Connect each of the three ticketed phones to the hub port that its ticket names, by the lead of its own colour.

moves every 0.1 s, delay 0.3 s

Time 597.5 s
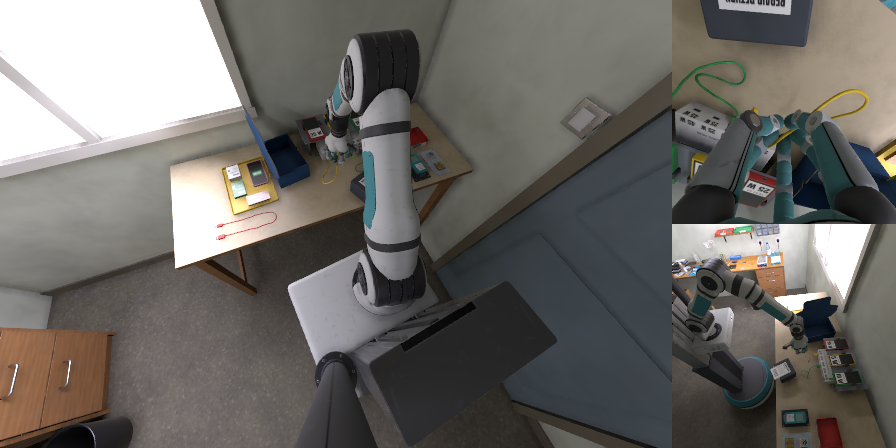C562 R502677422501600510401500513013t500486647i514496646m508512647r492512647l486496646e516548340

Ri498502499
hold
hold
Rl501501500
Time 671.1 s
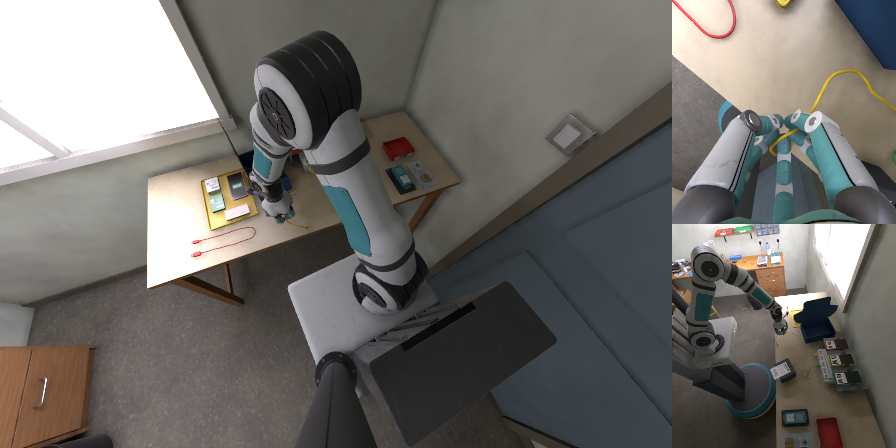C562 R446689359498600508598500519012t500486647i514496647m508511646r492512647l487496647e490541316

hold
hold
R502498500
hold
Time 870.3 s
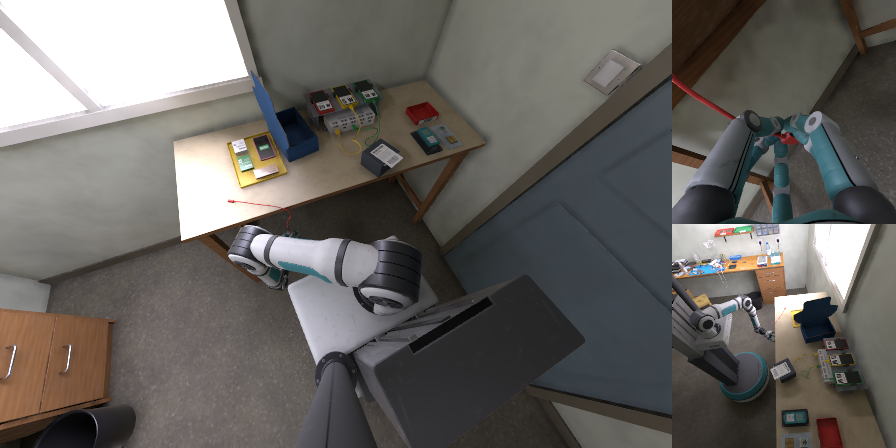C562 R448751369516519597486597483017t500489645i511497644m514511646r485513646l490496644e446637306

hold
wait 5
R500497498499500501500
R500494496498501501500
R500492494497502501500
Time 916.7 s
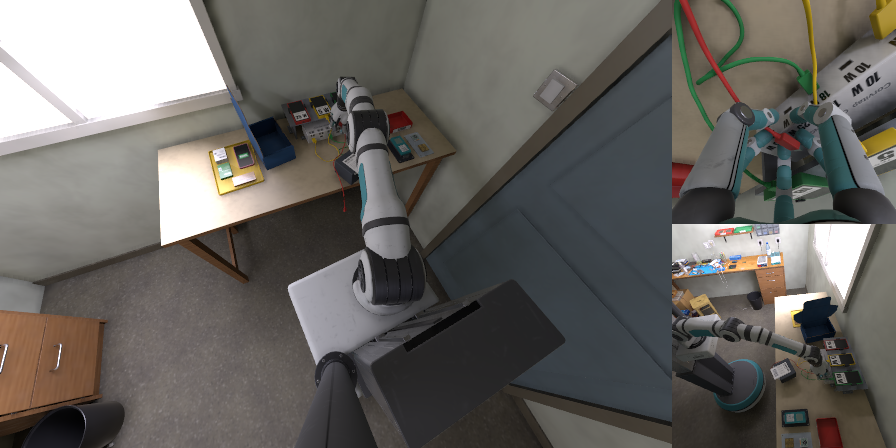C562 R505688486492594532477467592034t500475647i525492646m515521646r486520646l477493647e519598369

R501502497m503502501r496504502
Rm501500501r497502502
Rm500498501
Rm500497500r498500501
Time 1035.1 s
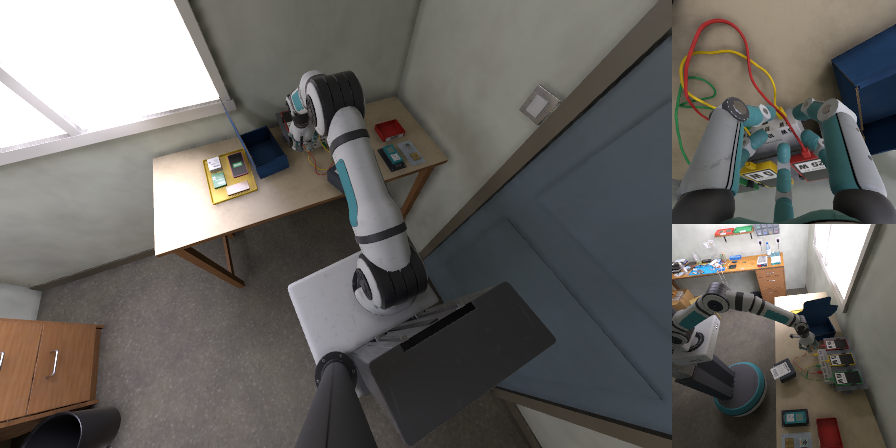C562 R464683451495596528443474578044t500471646i529491646m518524646r482524646l472490646e500569353

hold
R502501500500497500500t500499500i501500500m500501500r500501500l499500500
R503503500500494500500
R503506501500493500500
R503507502500493500500
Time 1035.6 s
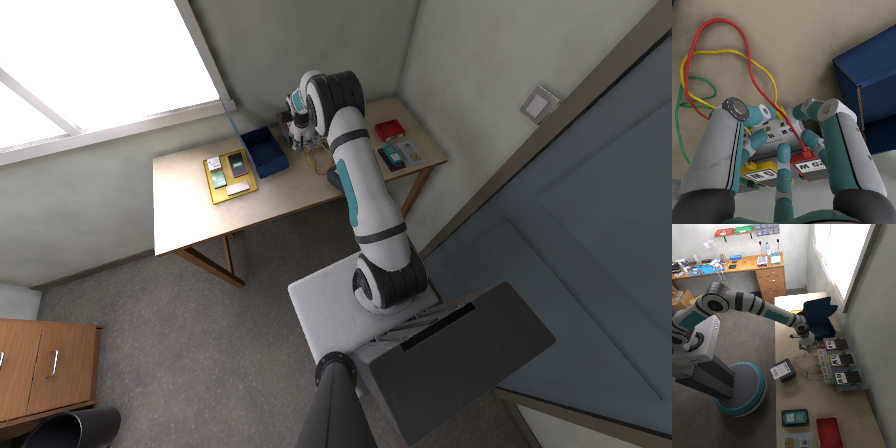C562 R464683452494596528443474578044t500470646i529491646m518524646r482524646l472490646e500569353

R503509503500495500500
R504510503500497500500
R505511503
R506511504
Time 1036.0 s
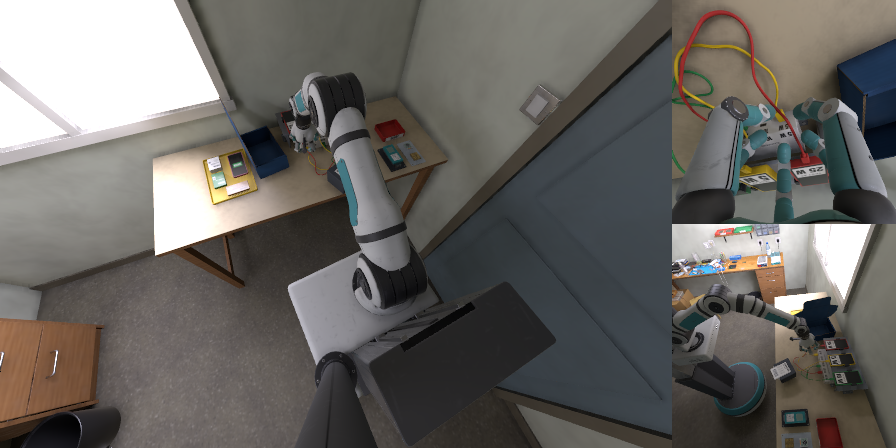C562 R465686453492596527435474572046t500470646i529491646m518525646r482525646l471490646e500572355

R506512503500501500500
R506513503500502500500
R506513503501503500500
R506513502501504500500
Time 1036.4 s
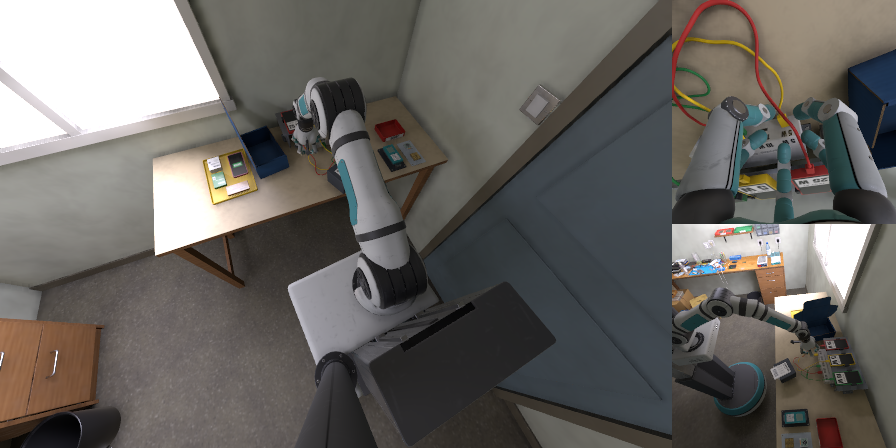C562 R467692454492596527434475571046t500470646i530491646m518525646r482525646l471490646e501576357

R505511501500505501500
R503510501500505500500
R502510501500505500500
R501508500500504500500
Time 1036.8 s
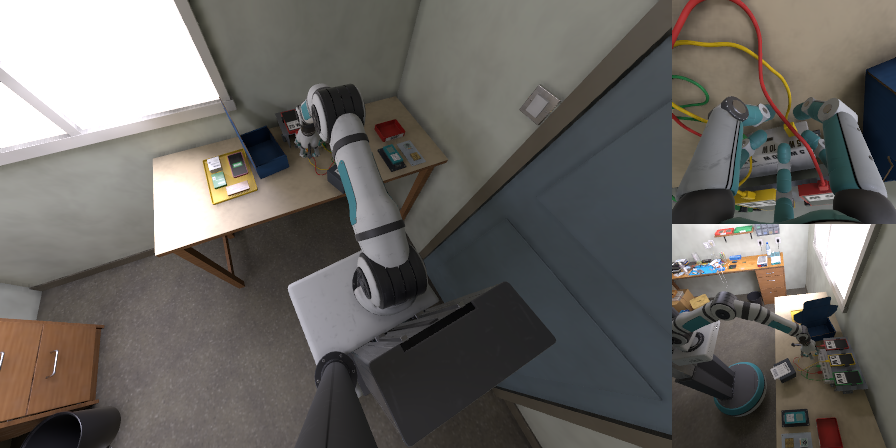C562 R469698455493596528438474574046t500470646i530491646m518525646r482525646l471490646e501579359

R501507500500504500500
R500506500
R500505500
R501504500
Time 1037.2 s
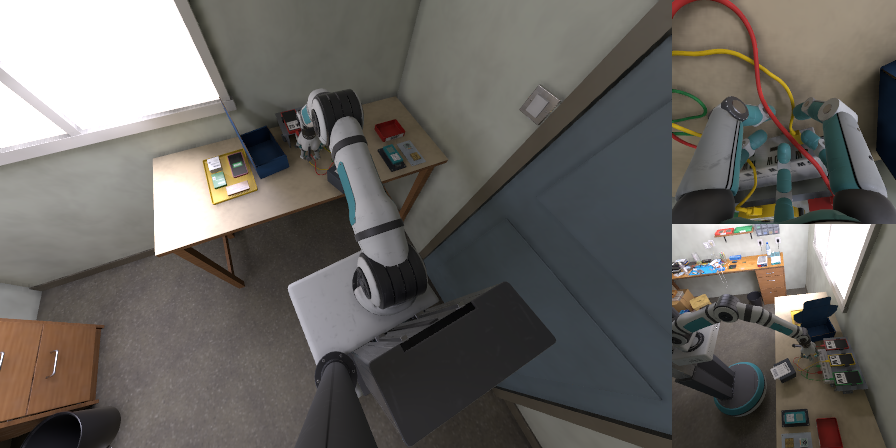C562 R469702456495596528443474578046t500470646i529491646m518525646r482525646l471490646e500583360

R501503500
hold
hold
R501499499
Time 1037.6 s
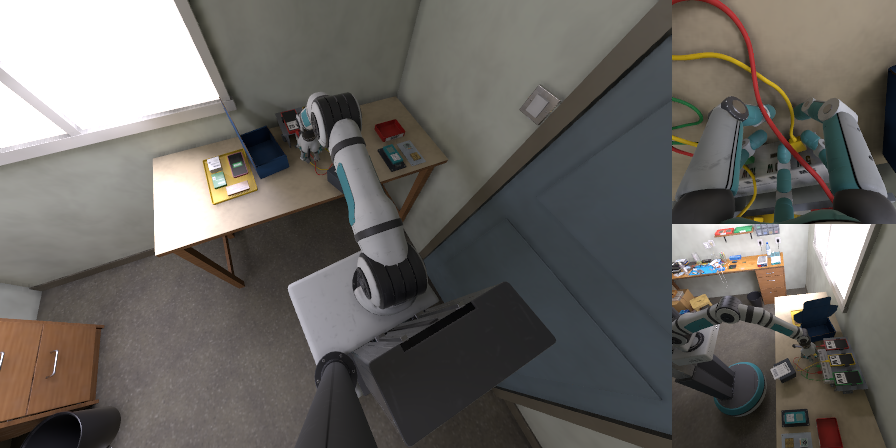C562 R469705456495596528444474579046t500470646i529491646m518525646r482525646l471490646e500584361

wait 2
R500500500500502500500
R499500501
R499499500500502500500
R499499500500502500500i499500500m500499500r501499500l501500500
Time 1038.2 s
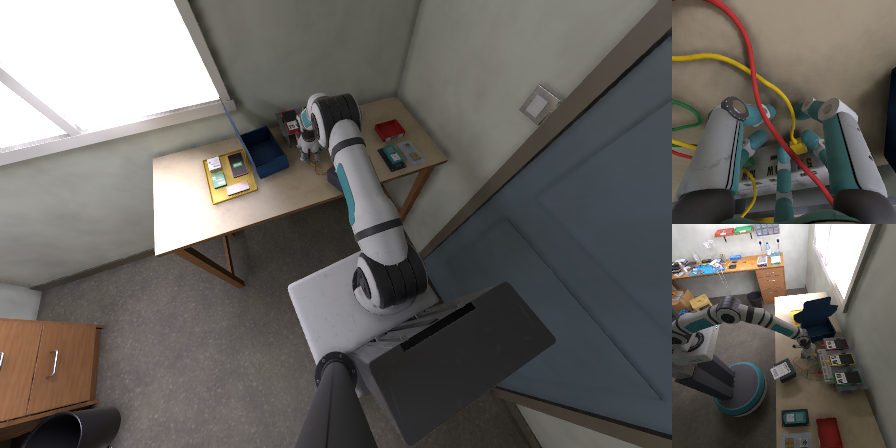C562 R469705457496596528445474579046t500470646i529491646m518525646r482525646l471490646e500585361

R499499501t500504500i496501500m497496500r503496500l504502500
R499499502t500507500i492502500m495493500r505493500l507503500
R499498502t500510500i490503500m494491500r506492500l510503500
R499498502t500511500i489503500m498498500r507491500l511503500
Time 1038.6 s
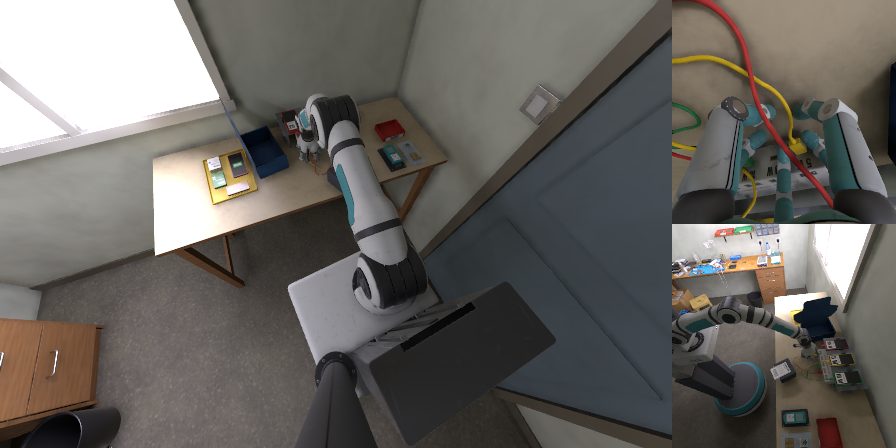C562 R468705457496596528447475581043t500470646i529491646m517524646r483523646l472491646e499586361

R499499501t500502500i498501499m498498499r502498499l502500499
R499499501t500503498i493502497m493492496r507493496l506502497
R499498501t500503498i494502497m491491496r507493496l506502497
R499498501t500503499i496501499m493494498r506495498l504502499
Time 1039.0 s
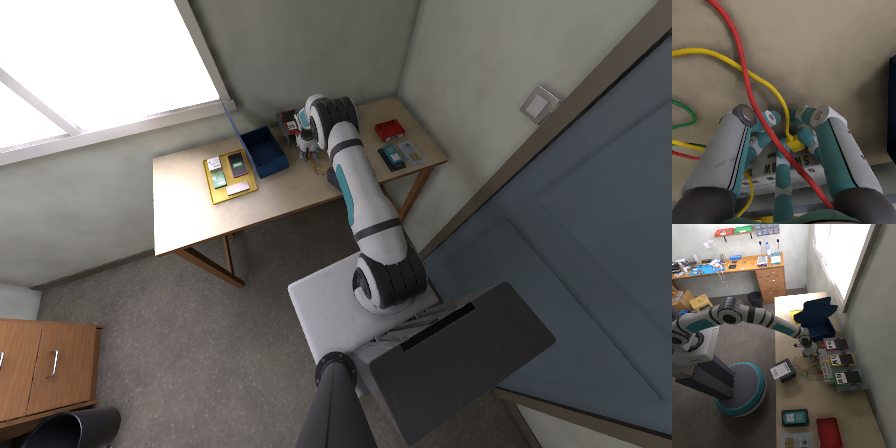C562 R468705458496596528447475581027t500481646i518494647m516519647r486516648l482494646e499587361

hold
hold
hold
hold
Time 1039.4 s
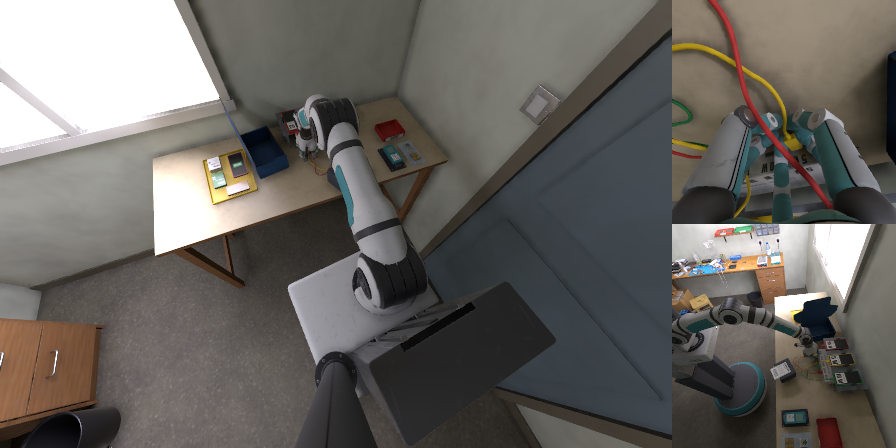C562 R467705459496596528447475581021t500483645i514495644m514514646r485513647l486495644e499587361

hold
R501499498
R502500497
R502500497i499500500m493496497r507498497l501500500
R502500497500501500500t500501500i498501499m493495496r508497496l502500499
Rt500502499i497501498m492494495r509495495l503501498
R502500497500500500500t500503499i496501498m492493495r510494495l504501498
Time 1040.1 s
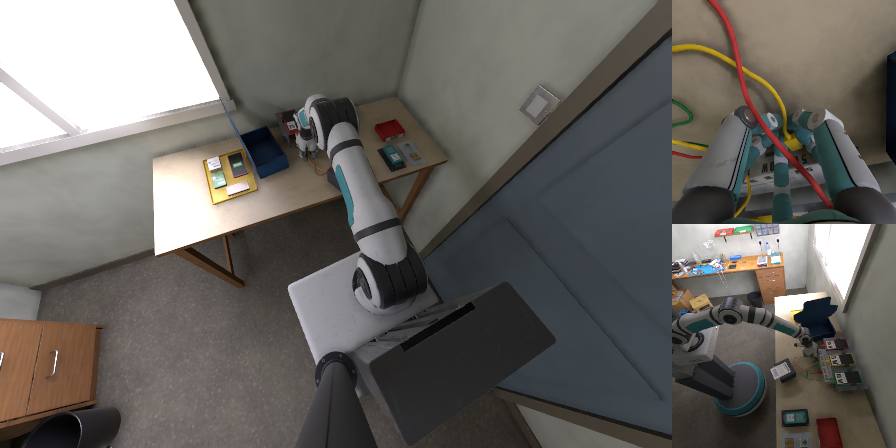C562 R467705458496596528447474581022t500483645i514495645m514515647r485513647l486496644e499587361

Rt500503499i495501498m491492495r510493495
Ri495502497m491492494r511492494l504501498
Rt500503498i494502497m490490493r512491493l504501498
R501499499t500505498i492503496m488488492r514489492l506502497
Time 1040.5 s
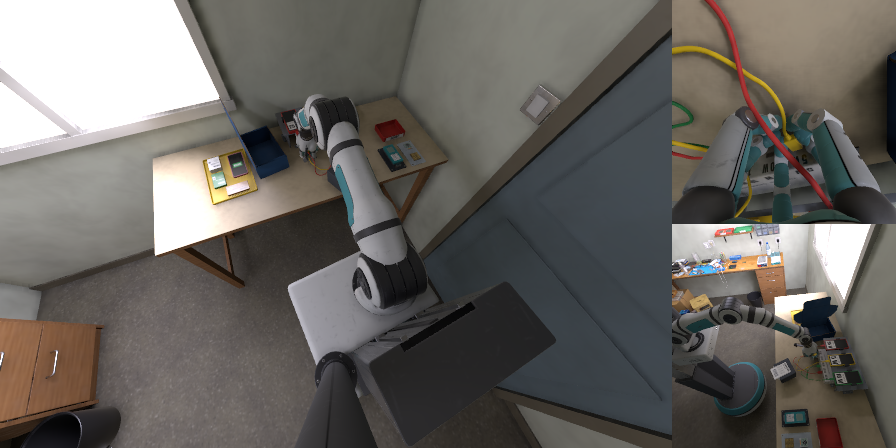C562 R467705458496596528447474581020t500486644i512496644m514514647r485513647l489496643e499586361

R500499500500500500500t500505498i492503496m488488492l506502497
R500499500t500504498r514490491
R500499501501500501500t500504498i492502496m488489492
R500499502t500501500i496501499m490493495r512494495l502501500
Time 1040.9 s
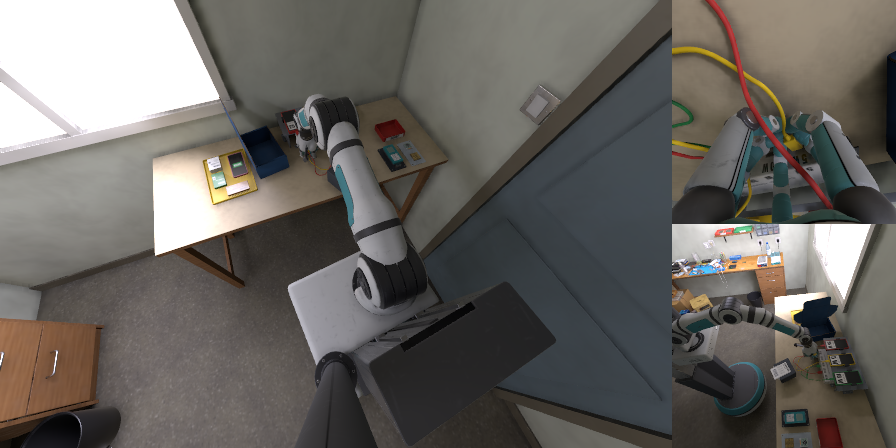C562 R467704459496596528447474581016t500488643i510497643m513512646r485511646l492497642e499587361

R500498502i496501498r512495495
R499498503t500503499r512494495l502502499
R499498503t500505497i494503496m488492493r514493493l505502497
R499497503501500501500t500507496i492503495m487491492r514492492l506503496
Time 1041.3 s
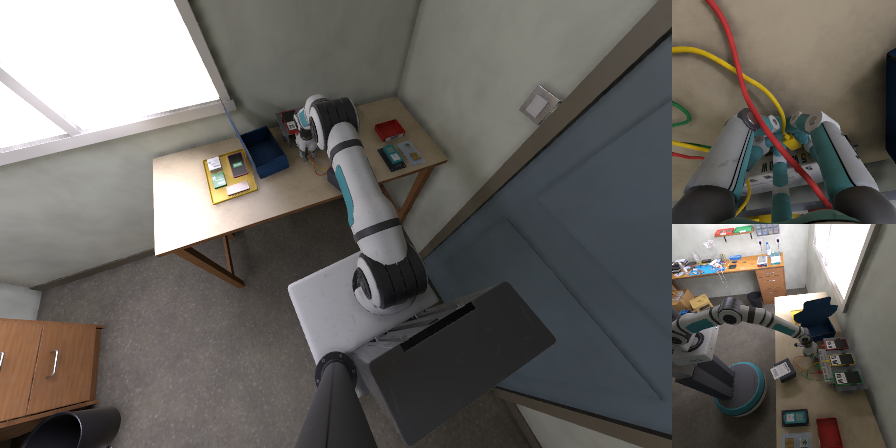C562 R467704459496596529447473581016t500487644i510496644m513510646r485509646l491497643e499587362

R499497504i492504495r515492492l507503496
R498497505
R498497506
R498497506502500501500
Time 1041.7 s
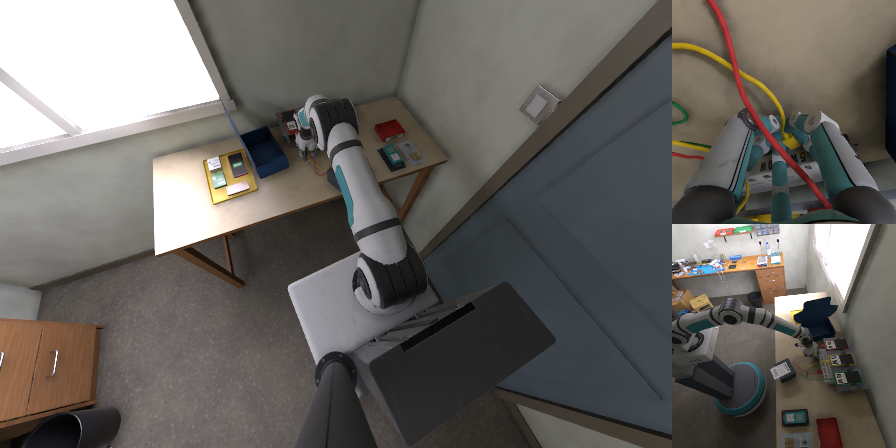C562 R466704460495595529448473581014t500487644i509496643m513508645r485507645l492496642e499588362

R498496506
R498496506
Rr514495493
hold
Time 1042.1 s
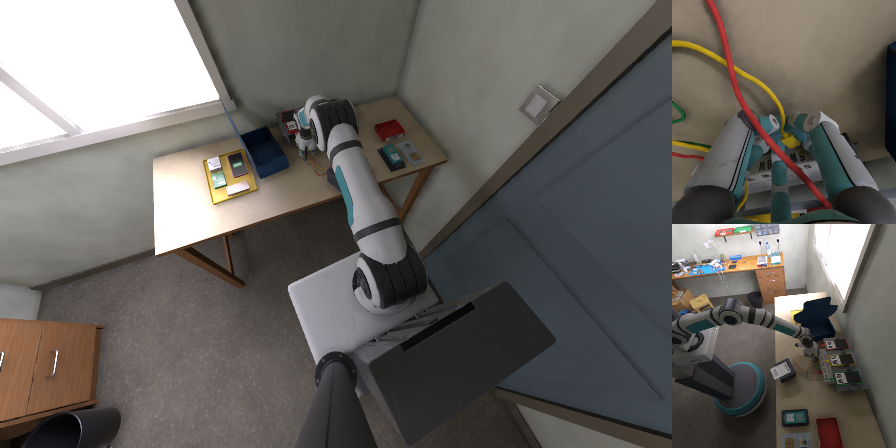C562 R466704461495595530448472580013t500487645i509495643m514506645r486505645l493495642e498588362

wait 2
R498496506501501501500
R497496506500501502500
R497496506500501502500
hold
R497496507501501501500
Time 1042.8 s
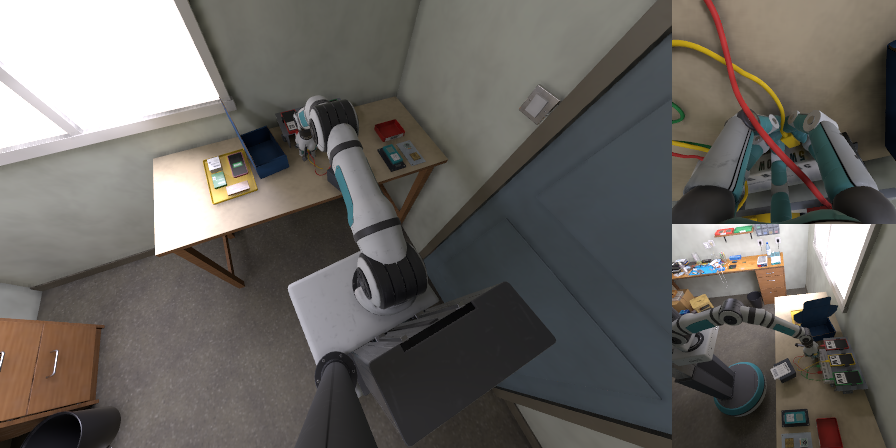C562 R466704461495595530449472581013t500486645i509494643m514506644r486505644l493494642e498589363

R497496507500502502500
hold
hold
R498497505l505506496
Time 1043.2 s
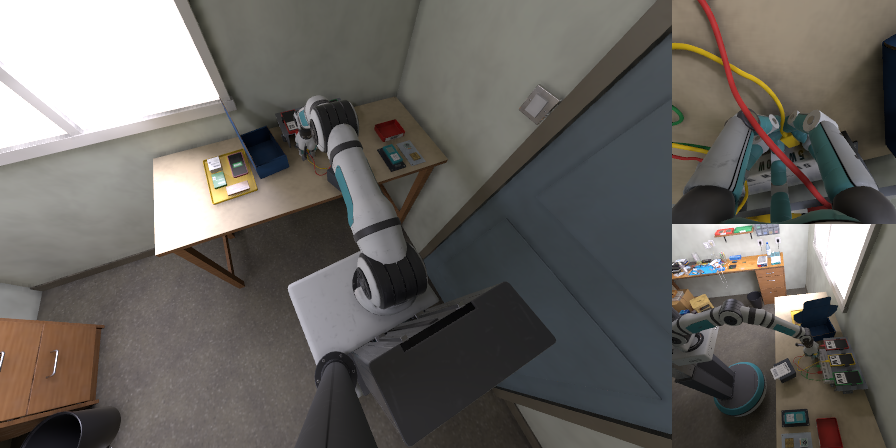C562 R465704461494595529451472582013t500486645i509494643m514505644r486504644l493494642e498589363

R498497504t500506497i494505496m488496495r513498495l504505497
R499497503500500500500i495505497m488497495l503505498
R500497502r512499495
R500498501500500500500t500506497i496505497l503504498
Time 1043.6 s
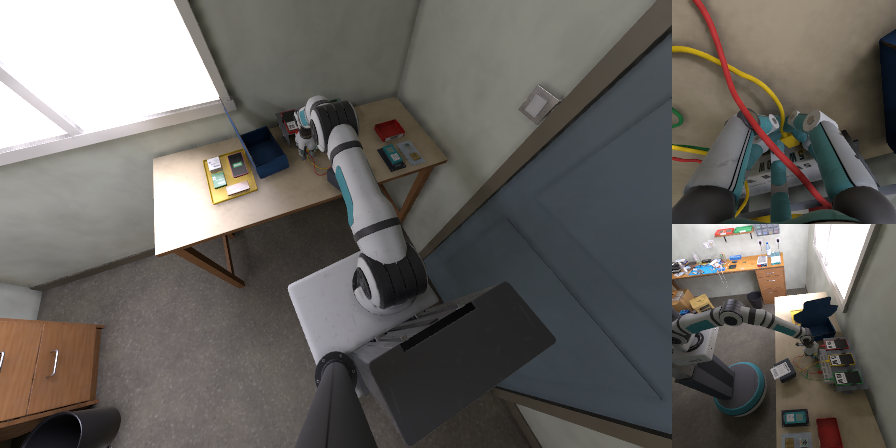C562 R465704461493596529452472583013t500486645i509494643m514505644r486504644l493494642e499589363

R501498499m489497496r512499496
R501498498500500500500m489497496
R501498498t500505498i496504498l502503499
R502499497499500500500i496503498
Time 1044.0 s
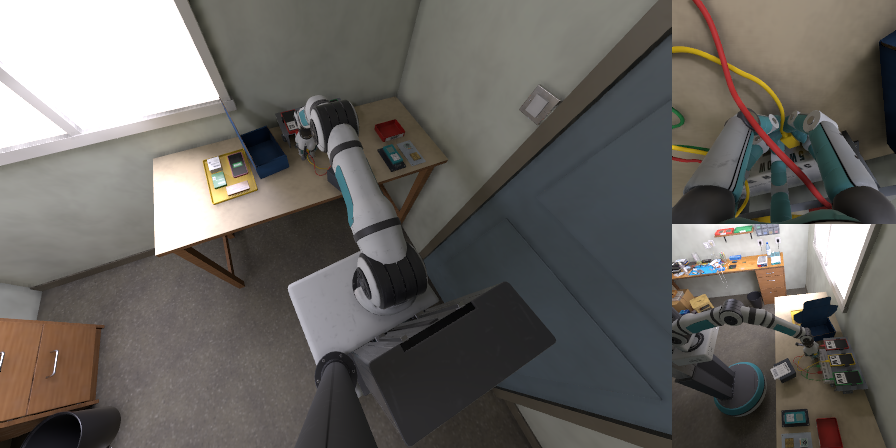C562 R465704460494596528452473583014t500486645i509495643m514506645r485505644l492495642e499589362

R502499496t500502499i499502499m491499497r510500497l500502500
R502500495t500502499i499502499r511499497
R503500494499500499500t500503498i498502499m490496496r512497496l502501499
Rt500504498i496501498m489494495l503501499
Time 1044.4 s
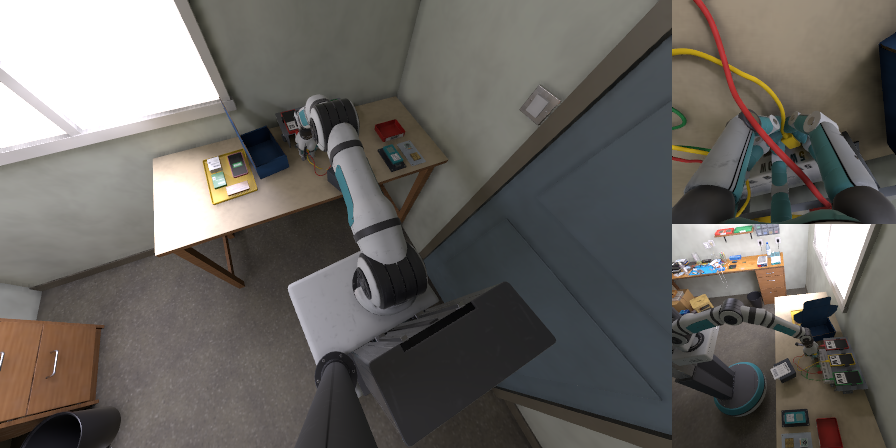C562 R466704459494596528452473583014t500487645i509496643m514508646r485507645l492496643e499588362

Ri495501497m489492494r513494494l504501498
Rt500504498
Rt500504498
Rt500505498i494501497m488491493r514492493l505502498
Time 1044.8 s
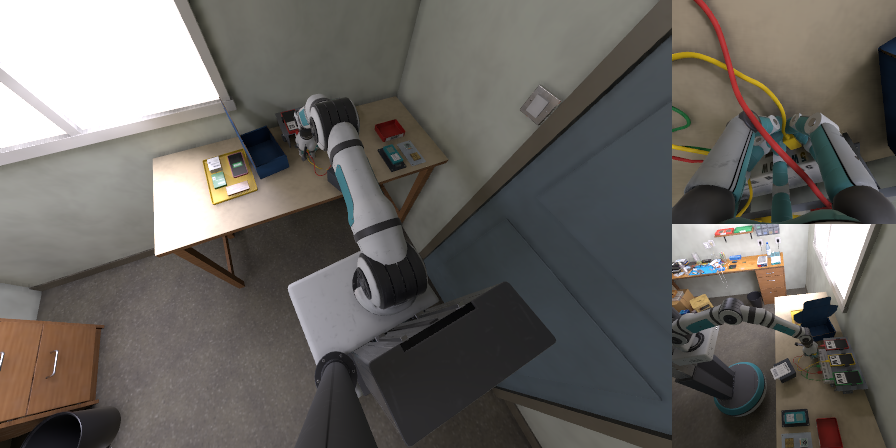C562 R466704459495596527452474583015t500488645i509498643m514511647r485509646l492497643e499587361

R501500498t500505497i493501496m487490492r514491492l506502497
hold
R501500499i494501496m488491493r514492493l504501497
Rt500503498i495500497m489491494r512493494l503501498
R501499499t500498500i501498499m493496496r509498496l497499500
Rt500488502i512495502m501507499r501509499l486496503
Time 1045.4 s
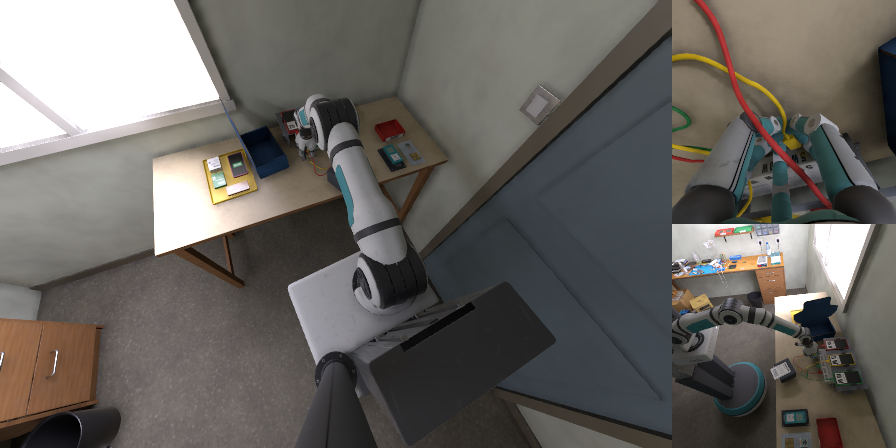C562 R466704459495596527452474583014t500489644i509498644m513511647r485509646l493497643e499587361

Rt500482502i520493503m506513500r496516500l479494504
Rt500484501i520493503m506515500r496517500l480494503
Ri513496502m504514501r494515501l488496502
Rm501506500r495516502
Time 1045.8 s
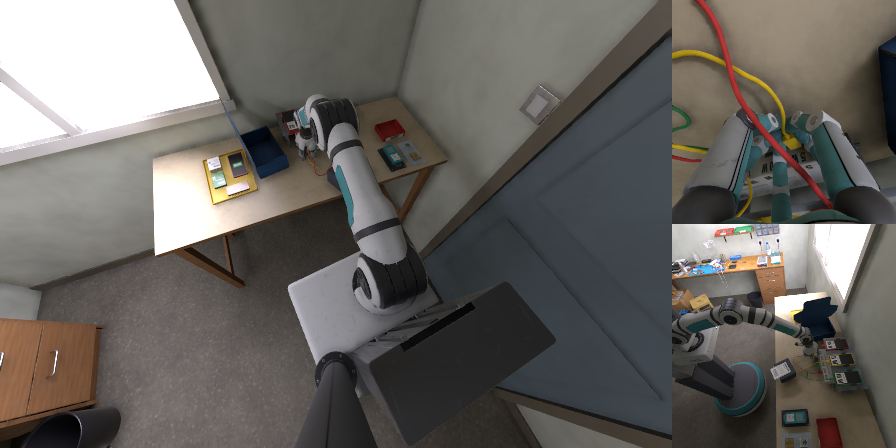C562 R466704459495596527452474584026t500478646i518494645m515515646r484513645l482494645e499588362

R499497503i501499500r495516503
Rm500499500r495518503
Rm500499500r495519504
R500496503r495520504
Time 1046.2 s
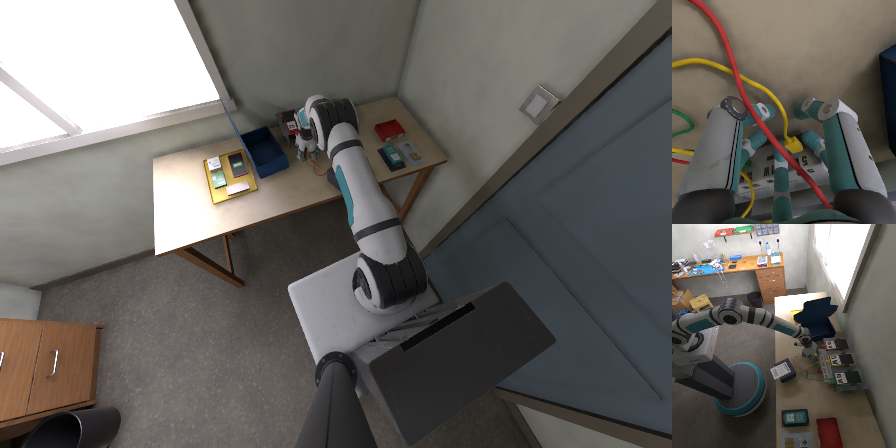C562 R466705458495596526452475584043t500469646i530490647m519526647r482517644l471490647e499588362

R501496503501498500500r495521505
R502497502t500499501r496522504
R502497501501498499500r496522504
R502497501r496521503
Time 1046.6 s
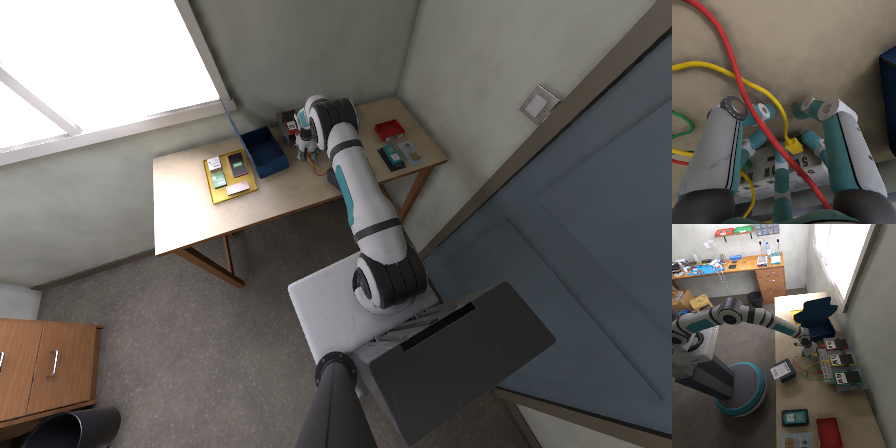C562 R467705458495596527451474584044t500469646i530490646m519526646r482520645l471490647e499587362

R501497501501498499500t500497501
R502497500
Rr496516502
R501497501500498500500t500496502
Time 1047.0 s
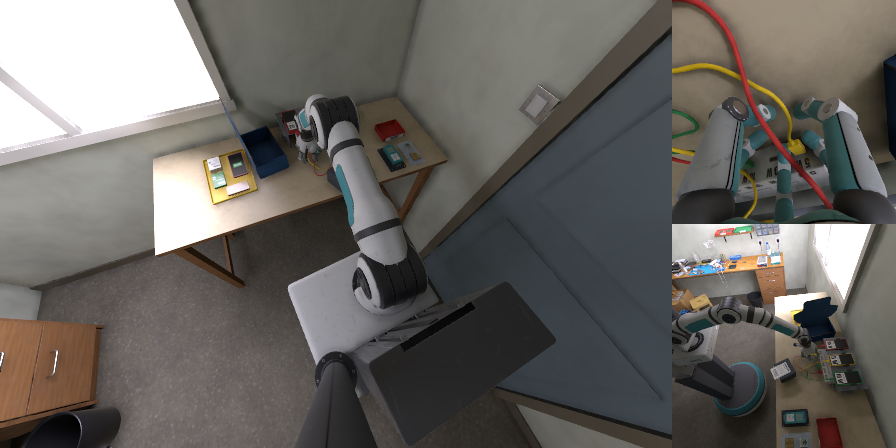C562 R468705457496596527450474583046t500471646i530490646m519526646r482527647l471490647e499586361

R501496501501498499500t500495502r496512502
R501495500501497499500r497510502
R501493500501496500500r497508502
R502491500501495500500r498506501
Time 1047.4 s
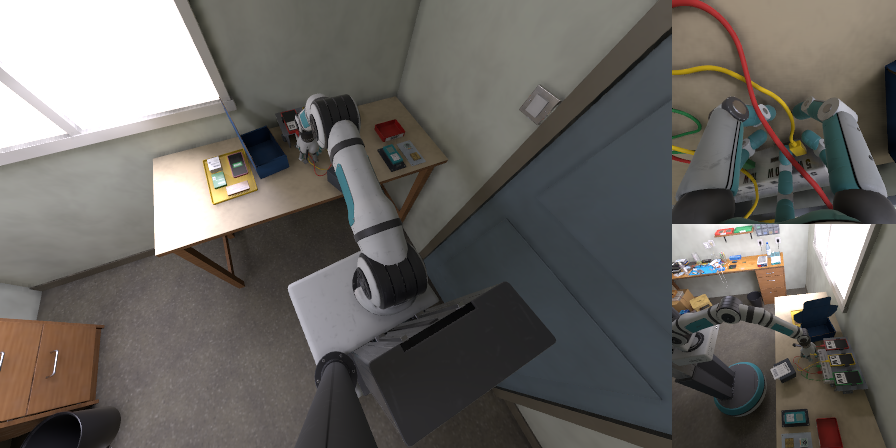C562 R468705456496596527449475582050t500470647i530490646m519526646r481531648l471490647e499585361

R502488500501494500500t500501499r498504500
R502487500500493500500t500502499r499502500
R502487499500494500500t500502499r500497500
R501486498500495500500r502491498
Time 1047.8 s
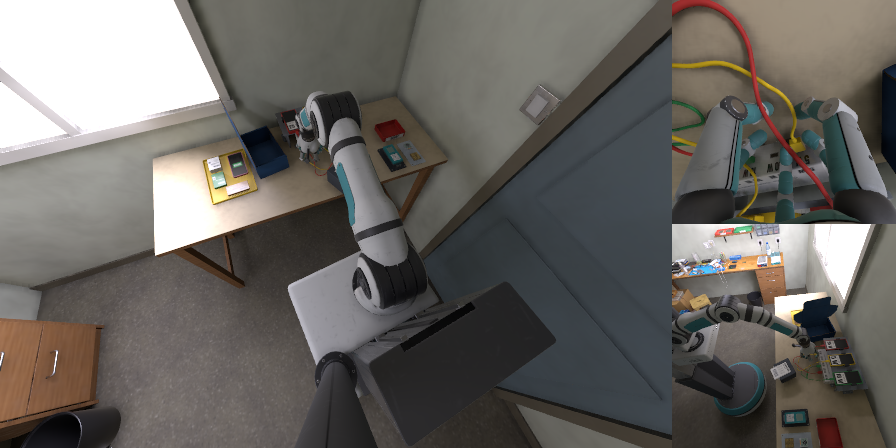C562 R469702455495596528443474578055t500466648i530490646m519526646r479535649l471490647e500582360

R498484498500495500500t500501500r503491498
R497485497500495500500
R496486496500496500500
R496485496
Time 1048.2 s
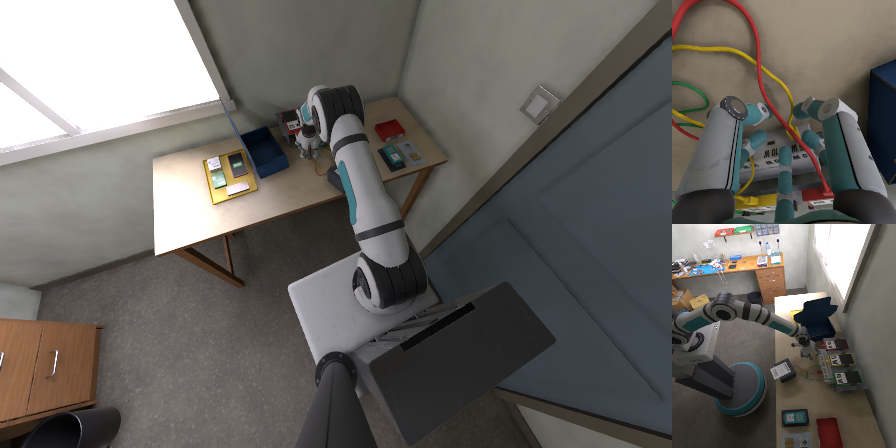C562 R468696455493596528437474573050t500468647i530490646m519526646r480529647l471490647e501578358

R496485496500499500500r500499500
R496485495
R497484494499500501500
R498483493498501502500
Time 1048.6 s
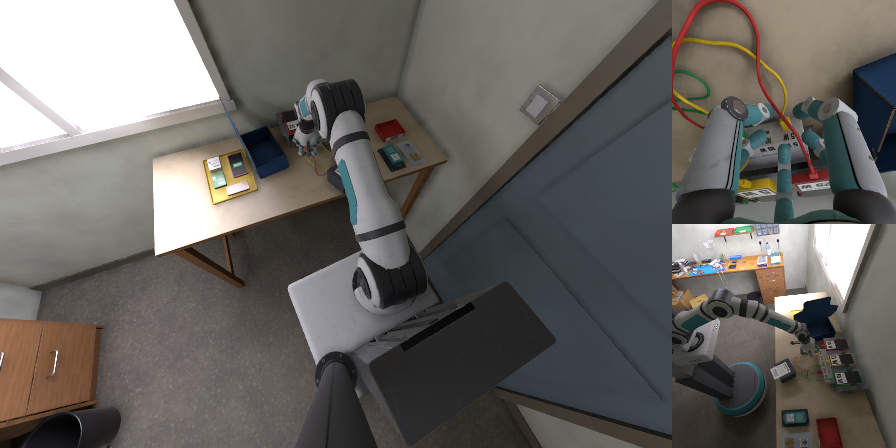C562 R467691454492596527434474571048t500468647i530490646m519526646r481526647l471490647e501575357

R501481492498503502500
R503481490497504503500
R504482489497504504500
R504485489497505504500
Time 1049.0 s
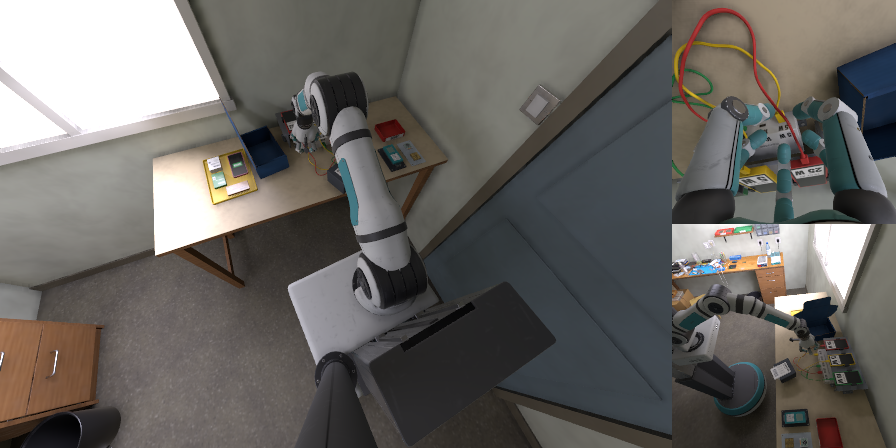C562 R465684451490596526436474572047t500468647i530490646m519526646r481526647l471490647e501569354

R503491493
hold
R501499499
hold
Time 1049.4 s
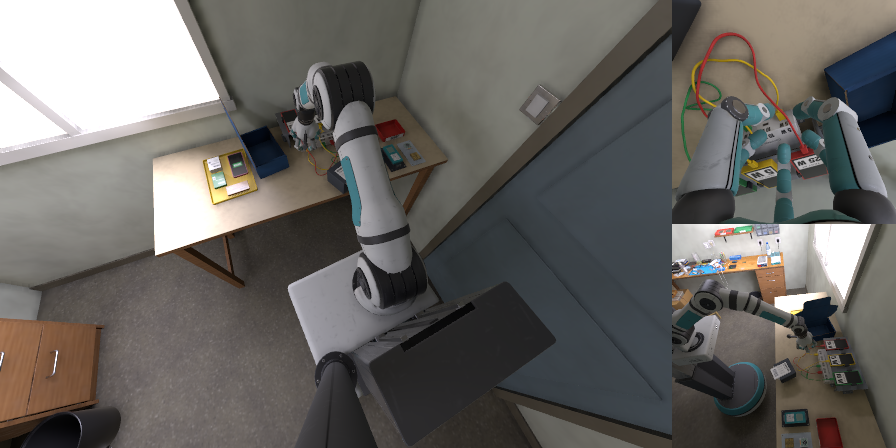C562 R466678447487596523442474577047t500468647i530490646m519526646r481526647l471490647e503563351

Rt500502500i499501500m499499500r501498500l502501500
R502497494502501501500t500506500i496502500m497496500r503495500l505502500
R503494488504502502500t500509500i492503500m495493500r505493500l509503500
R505490480505503504500t500511500i490503500m494491500r507491500l511503500
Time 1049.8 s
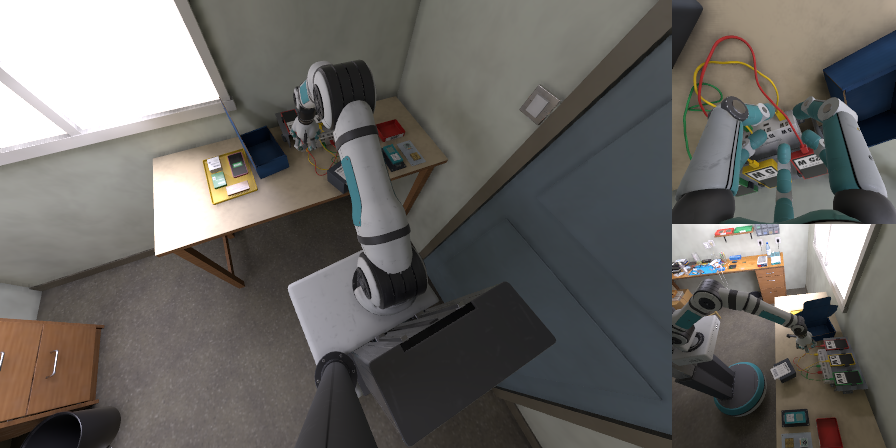C562 R466678447487597523442474577047t500469647i530490646m519525646r481526647l471490647e503563351

R507489474506504505500t500506500i489504500m493491500r507491500l508503500
R511490467508506505500t500506500i495502500m497496500r504495500l506502500
R515492461509507505500t500504500i495502500m497496500r503496500l504501500
R519499456509508505500t500508496i491503495m494492495r506492494l511503494
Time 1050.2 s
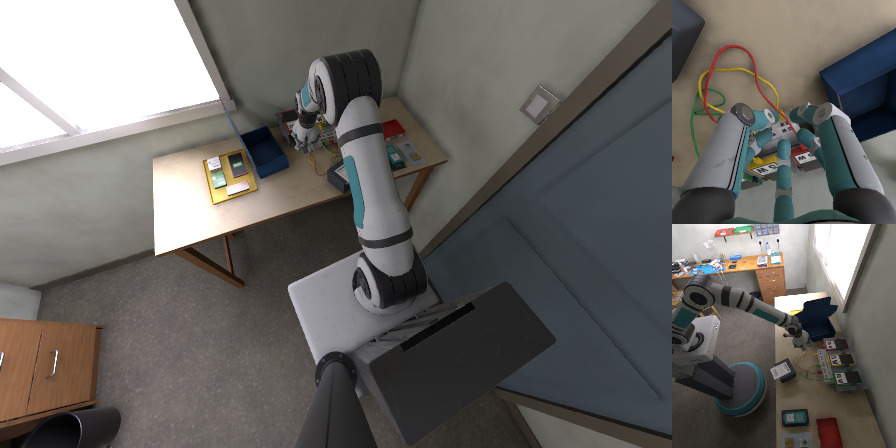C562 R468675440483594530446466577026t500480647i520493647m513517647r488517647l481494647e506554344

R522509453508509505500t500502500i498500500m499499500r501498500l502501500
R525521453506510503500m500499500
R527529454504510501500i502499502m501502502r498503502l497499502
R527532454503509501500t500499500
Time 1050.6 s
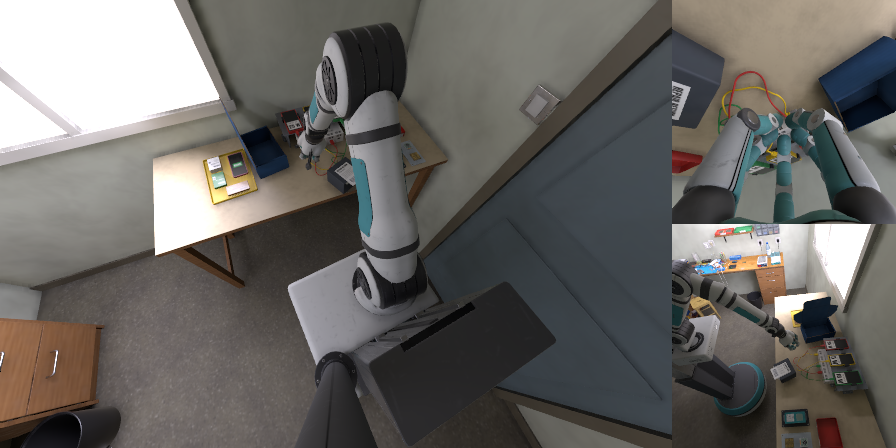C562 R475674422481588545459452577011t500486645i513496645m508511645r493510645l488496645e510542332

R528529454502509501500
R527523456502510501500l499500500
R525518461502510501500
R522512470505510502500
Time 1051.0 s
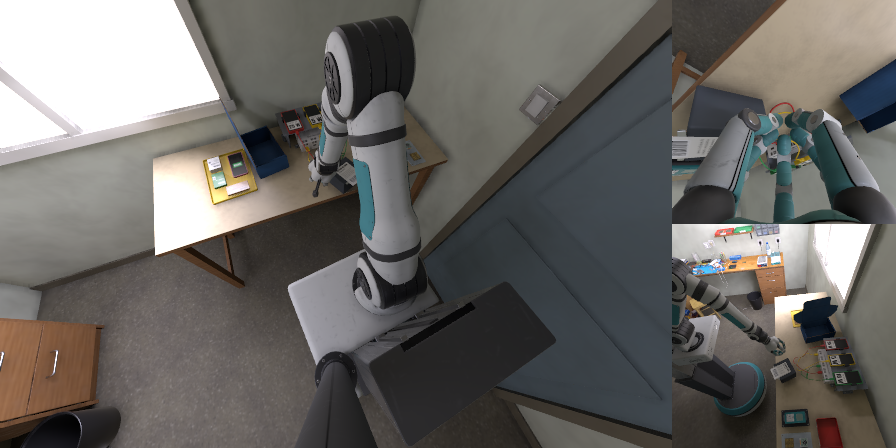C562 R486687403486585551471447580016t500484647i515495647m509513647r491513647l485495647e510541330

R519505481508511504500
R515499496511512505500
R512497508514513505500
R513507509513514503500
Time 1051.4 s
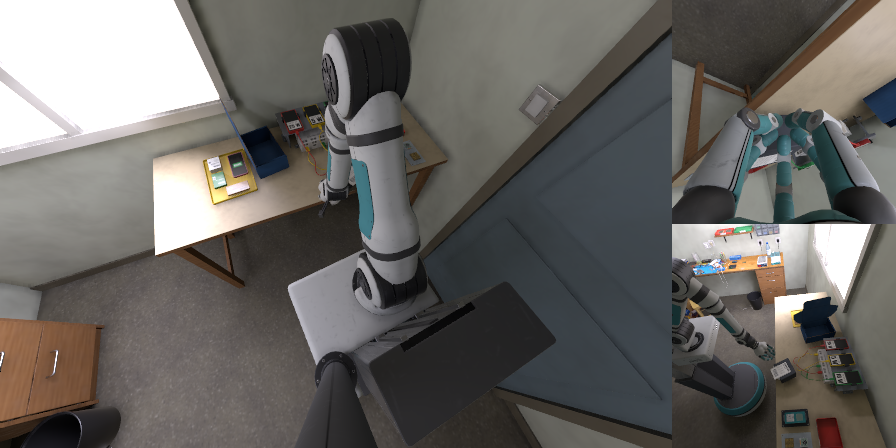C562 R494692391491581558483442579016t500484646i515495647m509513647r491513647l485495647e509542331

R515519504510514501500
R515523501507513499500
R515522499506511499500
R512518499505509499500
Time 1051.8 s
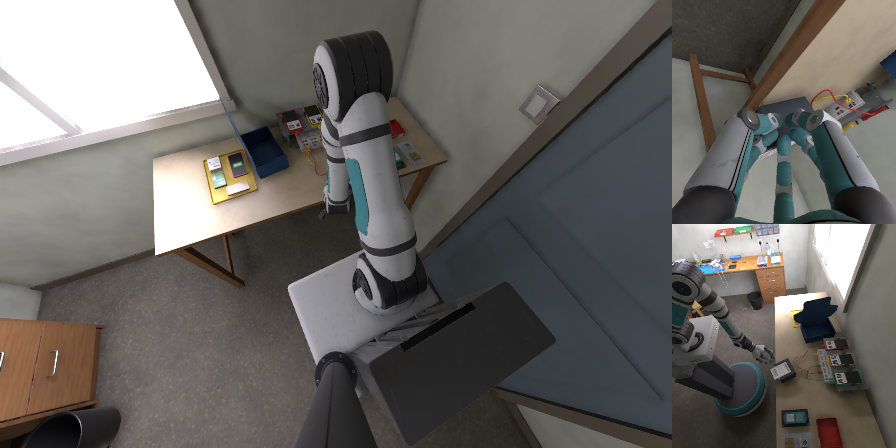C562 R500694393500569572502428569016t500484646i515495647m509513647r491513647l485495647e505548337

R509513501504507499500
R505506501503504499500
hold
R501499499
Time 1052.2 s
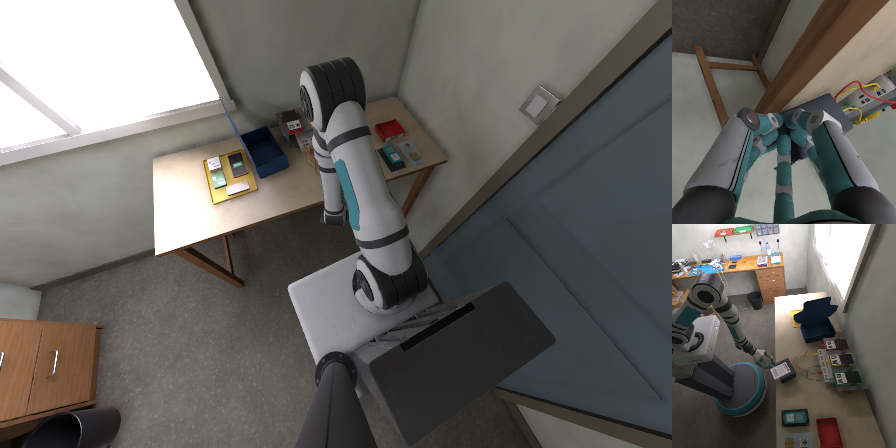C562 R507703393513562577511422561016t500484646i515495647m509513647r491513647l485495647e497562348

hold
hold
R501497502498500500500
R501496505497500500500
R501496508
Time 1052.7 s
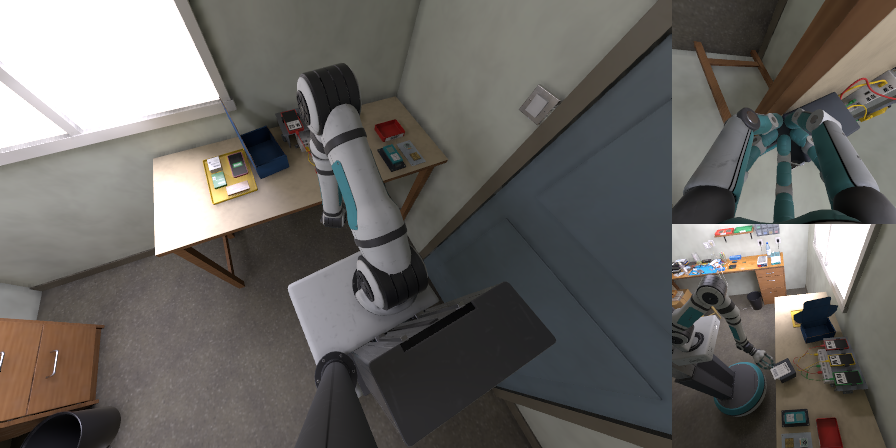C562 R507704393515561578511421560016t500484646i515495647m509513647r491513647l485495647e496563348

R500499510499501501500
R497499513500504501500
R494499517500506500500
R492500520500507500500
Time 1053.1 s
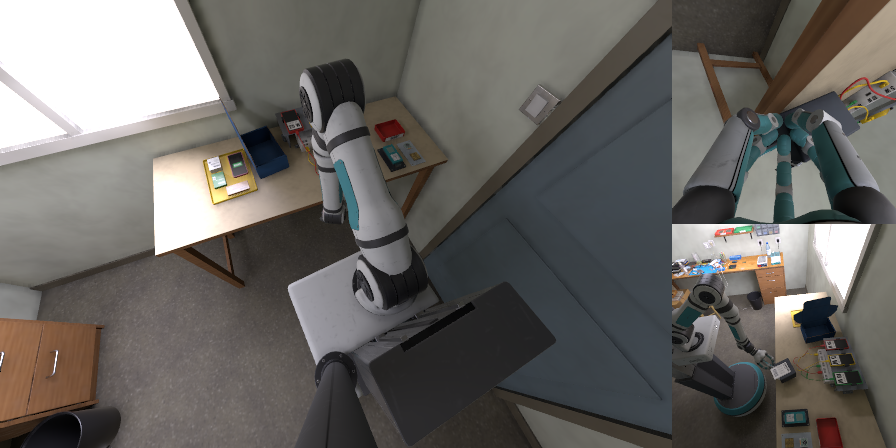C562 R507703395515563576511423562016t500484646i515495647m509513647r491513647l485495647e498561347

R491501522500507500500m502506504r503504502
R491501523501506501500m504509505r506506503
R492501523501505501500m505511506r509509503
R493501521501503501500m507514508r513511503l502503499
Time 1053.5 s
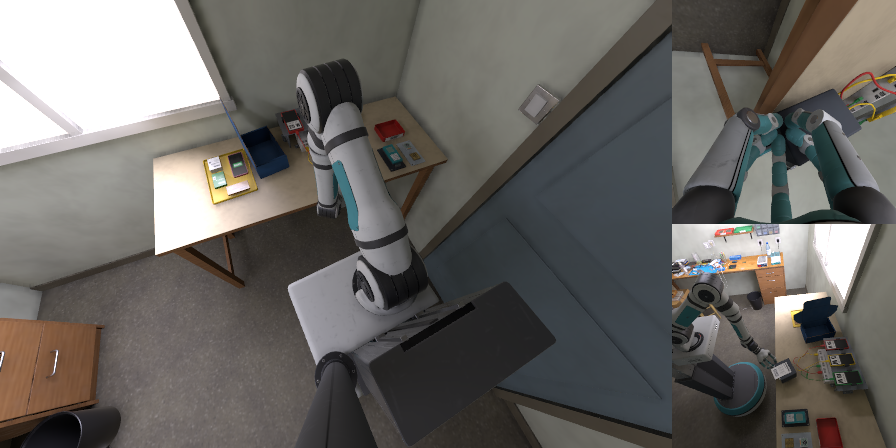C562 R505702401521564574517423562012t500484646i515495647m506507643r484507645l484494647e496561347

R494501520501501501500m508517509r515512503
Rm509518509r517513503l504505498
Rm510520510r518514503
Rm510521510r519515502
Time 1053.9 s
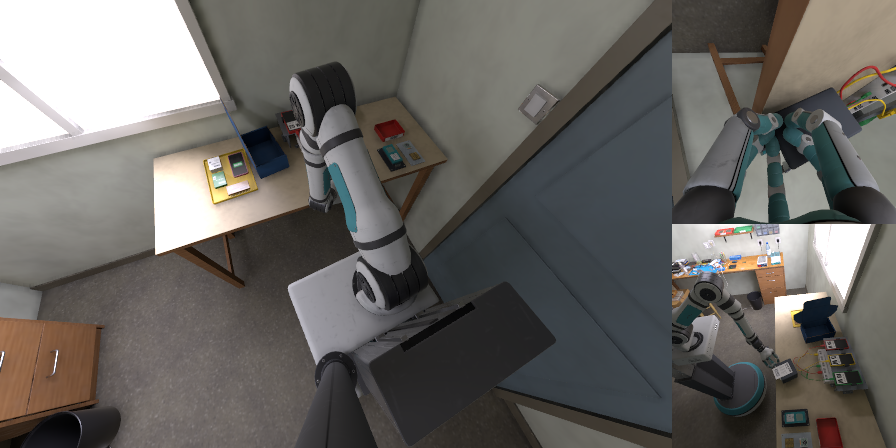C562 R503702405528564571523423560014t500484646i515495647m505504641r478504645l482492648e493562347

Rm510522510r519515502l501502499
Rm509522510r520515501
R499499510m509522509r520515500
R499498510501499500500m508522508r520514499
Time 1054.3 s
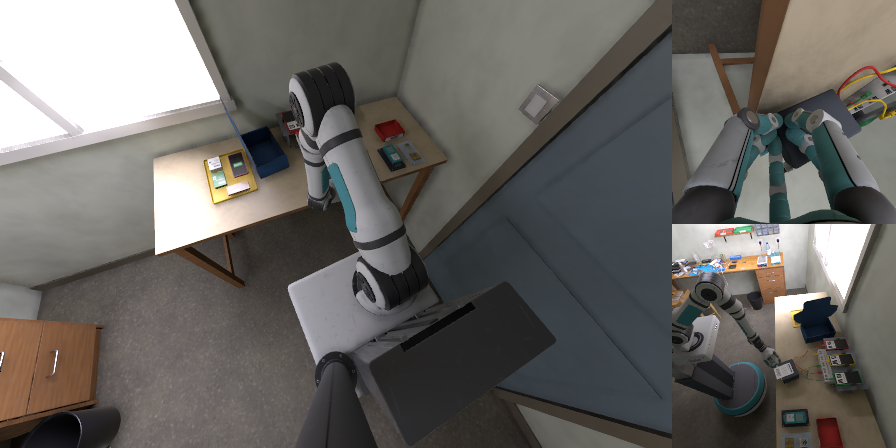C562 R503703406528564571523423560016t500484646i515495647m508508644r481507647l485494647e494562347

R500496509m506521507r519513498
R500495509r520514497
R500494508m501518505r517513497
R501493507
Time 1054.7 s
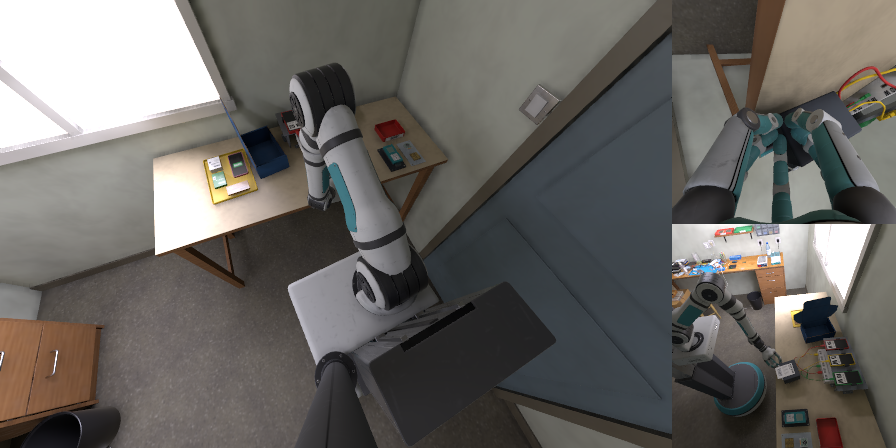C562 R502703407528565571523424560019t500484646i515495647m514512647r488512648l485495646e494562347

Rm493515503r512511497
R502495504m490513502r509509498
Rm487511501r507508499
Rm484510499r505506500
